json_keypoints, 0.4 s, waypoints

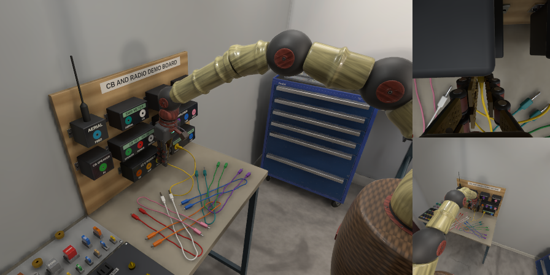R 843 170 113, 19 2 -98, 11 -99 0, 10. Camera 158 736 743, 55 -66 -52, -77 -64 1
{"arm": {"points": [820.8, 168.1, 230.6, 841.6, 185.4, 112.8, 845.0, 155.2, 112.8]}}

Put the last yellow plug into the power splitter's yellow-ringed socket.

{"arm": {"points": [834.4, 168.6, 232.8, 859.7, 181.6, 115.8, 862.0, 161.7, 115.8]}}
